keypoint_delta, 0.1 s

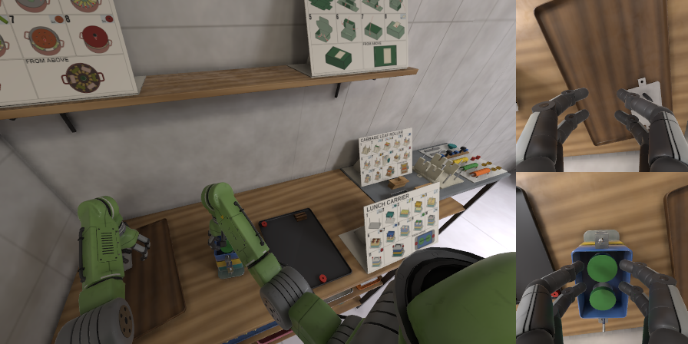R -118 672 385, 0 100 0, -99 0 -17, 50, tips 18 -33 147, 18 33 147, -18 34 147, -18 -33 147. L -453 692 345, 0 100 0, -98 0 -17, 40, tips 18 28 146, 18 -28 146, -18 -28 147, -18 28 147. Base. Camera 1692, 0 65 76, 100 0 0

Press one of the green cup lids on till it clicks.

R500502501494500499505500501t500505500i500495500m500495500r500505500 L500500500496500499505500501t500500500i500500500m500500500r500501500 B500500500
